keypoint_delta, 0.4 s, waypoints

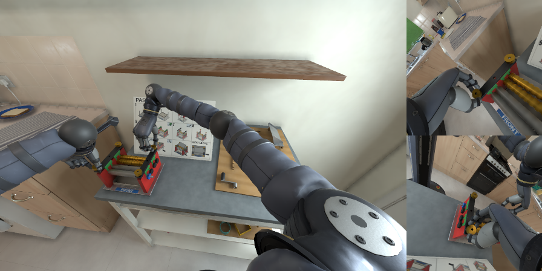R -219 406 430, 1 100 0, -40 0 -92, 18, tips 14 28 124, 24 60 126, 7 60 125, -10 40 62, -21 40 56. L -400 406 325, 0 100 0, 92 0 -40, 18, tips 15 -29 124, 25 -63 126, 6 -63 125, -10 -40 60, -21 -39 54. Base. Head -33 39. Camera 548, 0 63 78, 100 0 0

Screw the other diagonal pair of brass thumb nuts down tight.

R501500500505500473492500528t502511497i498492498m500494498r500500496l500500497 L499499501474499491529500505t501488497i499505499m500505498r500499497l500499497 B500500499 E505501
